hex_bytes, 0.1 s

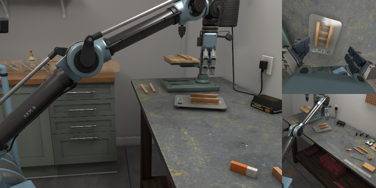R 277 196 1028, 0 100 0, -17 0 -99, 120. Camera 354, 0 28 96, 100 0 0

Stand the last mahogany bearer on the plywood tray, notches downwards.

done
